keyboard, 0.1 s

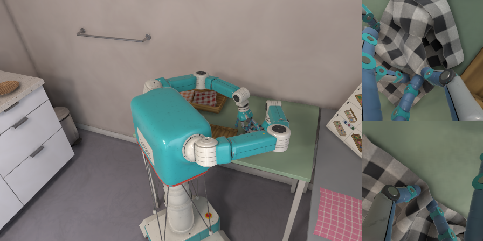R 390 1080 1142, -3 100 1, -67 -1 -74, 12, tips 0 -13 123, 93 0 112, 0 12 124, -96 0 109. L 285 1040 1186, 20 97 -14, -66 2 -75, 0, tips 0 6 123, 76 0 122, 0 -7 124, -75 0 122. Base. Camera 1095, -6 62 78, 100 9 0

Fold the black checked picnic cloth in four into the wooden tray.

R> x10 thumb 0 1 0 middle 0 -2 0
